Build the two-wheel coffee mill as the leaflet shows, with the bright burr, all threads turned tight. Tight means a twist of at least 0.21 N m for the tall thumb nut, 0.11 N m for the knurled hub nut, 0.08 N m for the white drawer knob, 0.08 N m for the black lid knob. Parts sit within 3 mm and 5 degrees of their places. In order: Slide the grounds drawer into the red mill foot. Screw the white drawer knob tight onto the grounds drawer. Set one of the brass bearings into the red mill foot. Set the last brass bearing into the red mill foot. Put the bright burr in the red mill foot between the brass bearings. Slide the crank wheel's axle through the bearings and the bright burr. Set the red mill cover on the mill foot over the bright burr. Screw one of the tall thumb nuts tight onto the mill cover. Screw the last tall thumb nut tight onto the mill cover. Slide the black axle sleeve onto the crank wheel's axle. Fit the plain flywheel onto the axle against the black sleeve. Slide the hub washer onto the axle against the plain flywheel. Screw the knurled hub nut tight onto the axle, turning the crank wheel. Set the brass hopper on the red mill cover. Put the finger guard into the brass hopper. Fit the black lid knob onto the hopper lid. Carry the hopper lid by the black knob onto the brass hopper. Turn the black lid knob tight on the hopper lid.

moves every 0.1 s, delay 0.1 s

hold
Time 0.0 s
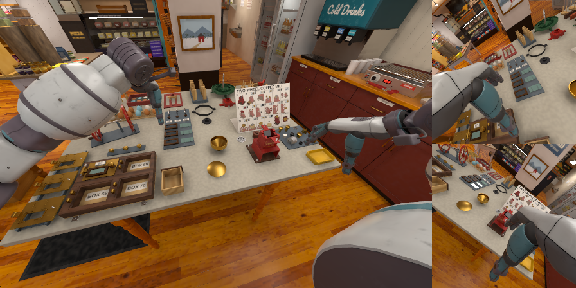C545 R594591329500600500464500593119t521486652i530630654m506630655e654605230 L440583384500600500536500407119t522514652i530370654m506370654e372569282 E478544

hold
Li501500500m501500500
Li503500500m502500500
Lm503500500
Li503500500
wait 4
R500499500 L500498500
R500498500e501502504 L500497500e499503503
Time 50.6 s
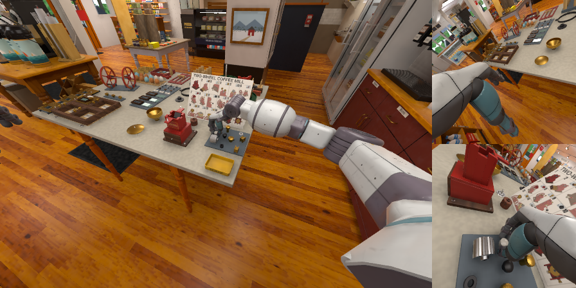C545 R503640420500600501441500581019t521537654i534577655m509577655e609585328 L350566328499600500552501414119t522514651i534370654m509370654e335557203 E478544

R500500500i500498500
Rt501509498m499495499
Rt502514496i499497498m500493498
Rt501510498i499498499m500495499
Rt501510498i499496499m500495499
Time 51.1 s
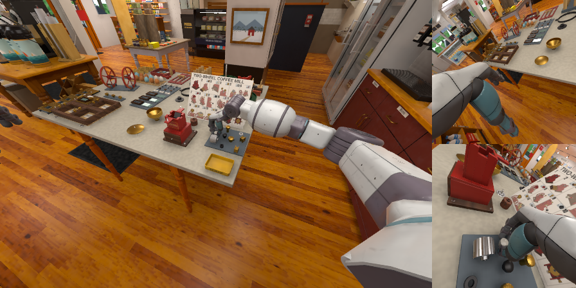C545 R503639420500600501441500581017t522539653i534576654m509577654e609585328 L350566328499600500552501414119t522514651i534370654m509370654e335557203 E478544

Rt500511497i499495498m500494498
Rt500512497i499494498m500493498
hold
hold
R500493500m499493497
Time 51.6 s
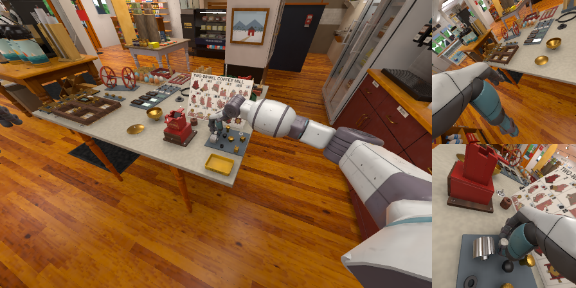C545 R503639420500600501441500581017t522539653i534576654m509577655e609585328 L350566328499600500552501414119t522514651i534370654m509370654e335557203 E478544

R499485499500499500500
R497472496502498497500e501487505
R493465489504496493500e500483507
R484461476510491486500t500514496m500493497e495482510
R476464463516486479500t500515496i499493498m500492497e488484512
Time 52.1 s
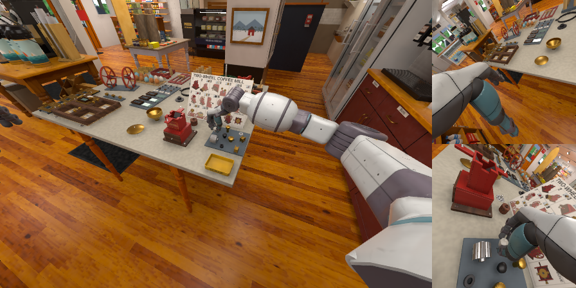C545 R500626416509599507436500577017t522539653i534576654m509576654e609579331 L350566328499600500552500414119t522514651i534370654m509370654e335557203 E478544

R470466455520483474500t501516495e481484515
R470465454520482472500m499491496
R471466454520482472500
R472468455520483472500t500516495
R472471456520483473500
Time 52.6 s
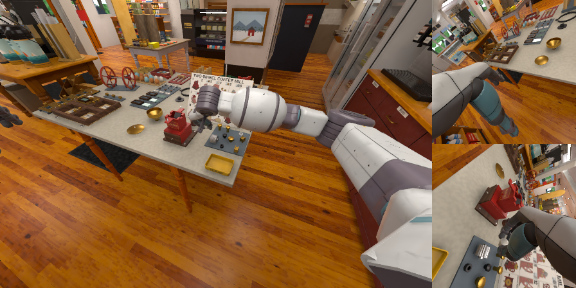C545 R489610398541581543420510559016t522540653i534576654m508576654e601573337 L350566329499600500552500414119t522514651i534370654m509370654e335557203 E478544

R471475458519484473500e458484519
R467487465518485475500e454488517
R463501474516486477500e450493515
R457520484513488480500e447503511
R453533493512490483500e445509507
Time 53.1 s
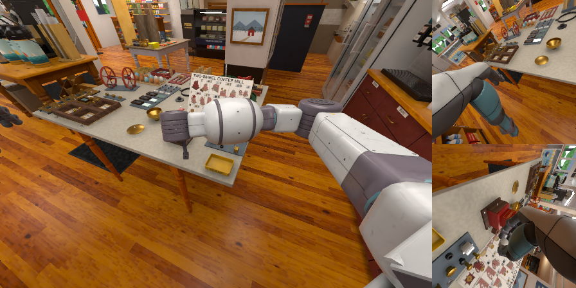C545 R471603382552539576415532542016t522540653i534576654m508576654e575568347 L350566328499600500552500414119t522514651i534370654m509370654e335557203 E478544

R450543499511491485500e444515503
R449548502510491486500e444517499
R448551503509490487500e444519496
R448550504509490487500e445518492
R451550505509491488500e448519490
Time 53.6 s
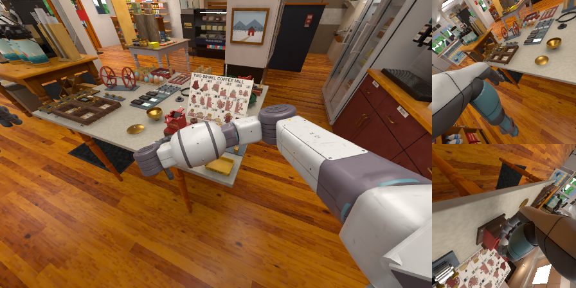C545 R445625384547512588420547536016t522540653i534576654m508576654e547576346 L350566328499600500552500414119t522514651i534370654m509370654e335557203 E478544

R457544508509492489500e454516489
R476531515505494493500
R495515521502496497500
R505504518
R505501508499499500500
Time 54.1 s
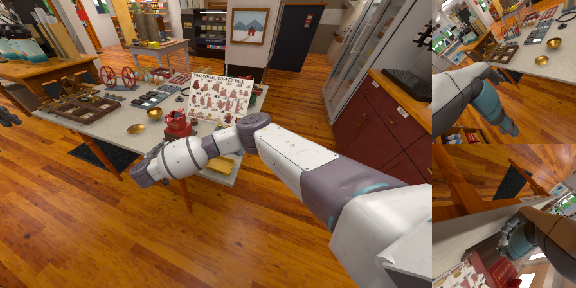C545 R434636391540499591423553535016t522540653i534576654m508576654e535580344 L350566328499600500552500414119t522514651i534370654m509370654e336557203 E478544

hold
R500501500t499515495m500491496
hold
R500501500
hold
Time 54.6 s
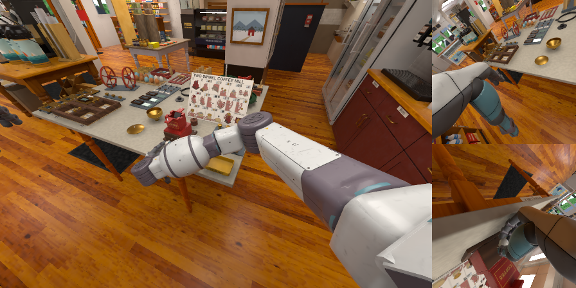C545 R435636392540499592422553534016t521539653i533575654m509576654e536580344 L350566328499600500552500414119t522514651i534370654m509370654e335557203 E478544

hold
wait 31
R501500501501500499500
R502500503502499499500
R502499504
R503499504502500499500
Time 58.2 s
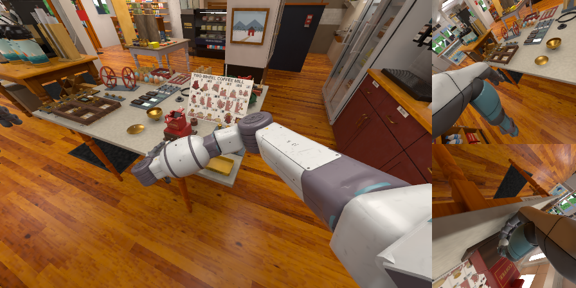C545 R435636393539498592422553534016t521539653i533575654m509576654e536580344 L350566328499600500552501414119t522514651i534370654m509370654e335557203 E478544

R502499504
R502500505
R502500505
R502500505
R502500505
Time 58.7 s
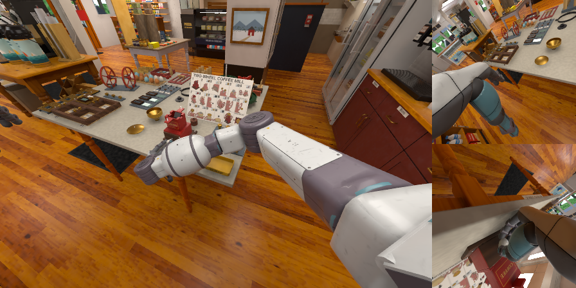C545 R436636395540497592423553535016t521539653i534575654m509576654e537580344 L350566328499600500552501414119t522514651i534370654m509370654e335557203 E478544

R502500506
R502500506
R500500500
hold
hold
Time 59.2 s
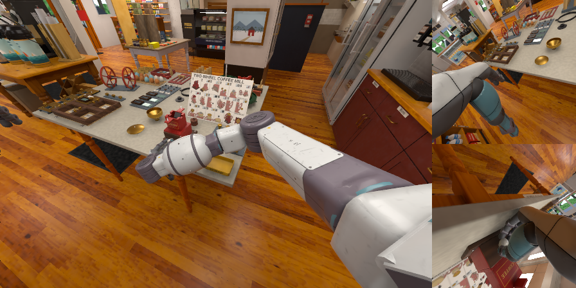C545 R437636396540497592423553535016t521539653i534575654m509576654e538580345 L350566328499600500552501414119t522514651i534370654m509370654e335557203 E478544

hold
hold
hold
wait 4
R500501500t499515496m500490496
R500502501
